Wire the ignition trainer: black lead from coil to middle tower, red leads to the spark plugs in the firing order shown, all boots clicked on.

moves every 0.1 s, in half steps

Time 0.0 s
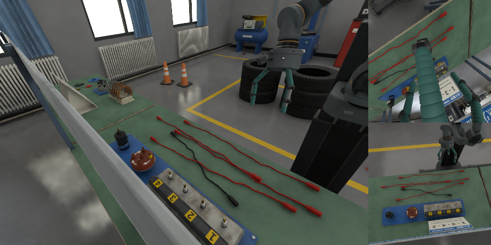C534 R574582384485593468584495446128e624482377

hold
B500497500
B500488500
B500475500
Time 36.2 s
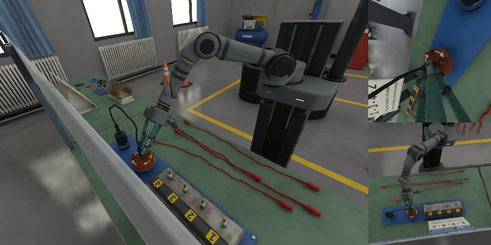C534 R444626384453570447461538584019e518531423

hold
R502496501500500500510
R502496501500500500508
hold
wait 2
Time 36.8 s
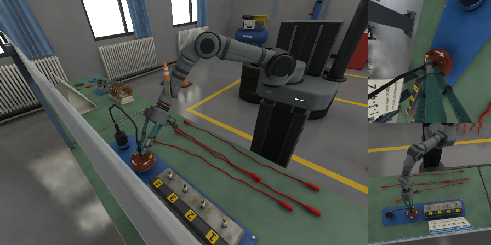C534 R444626384453570447461538584026e518530423

hold
R502498501
R512482513
R525462528502498499500
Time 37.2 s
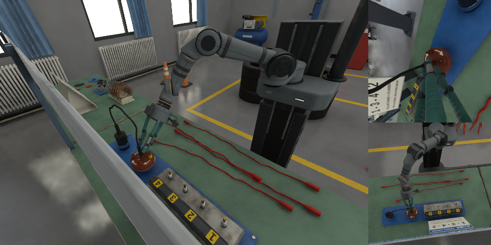C534 R446623386453571447461538584028e519528424

R534452540506494500500e521442523
R538452546513488503504e523434525
R532466539521482502500
R525478530528478503500
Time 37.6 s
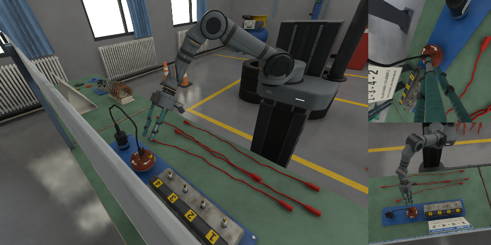C534 R453614395456576451452526584032e524515428

R522484527530476504500
R520488528530476504500
R521490530530476502500
R521490531530476504500
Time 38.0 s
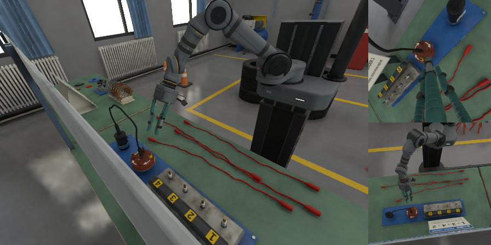C534 R458611401461584462437505577032e527508427

R521492531530476504500
R521494530530478504500
R521496531530478504500
R521498531530476504500
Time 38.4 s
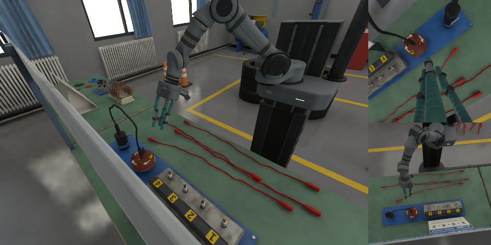C534 R463609408463590476424486563032e531503426

R522498533530478504500
R522500533530478502500
R519502532530476502500
R518504534530478504500
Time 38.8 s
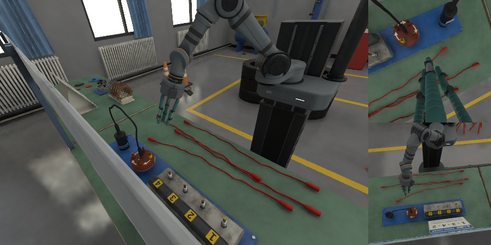C534 R467609416463592490415471544032e534500424

R516508535530478504500
R512512534530478504500
R499520527532478504500
R489528520532478504500
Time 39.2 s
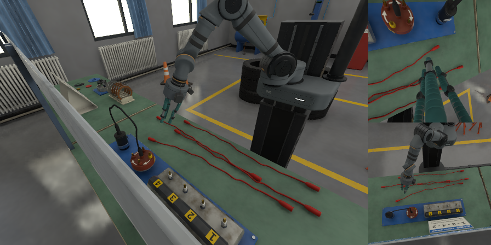C534 R468613422460592504411460521032e536501420

R480528510532478504500
R476526505531478506500
R476526505531478506500
R476528505533478505500
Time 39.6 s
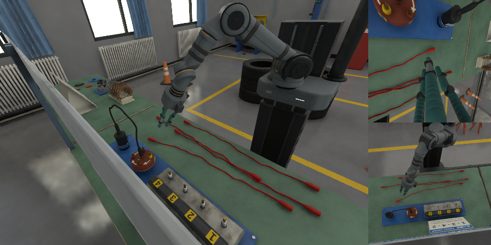C534 R463619423455588517411456495032e537512412

R476528505533478505500
R479528506531478506500
R479528508531478506500
R479530508531478506500
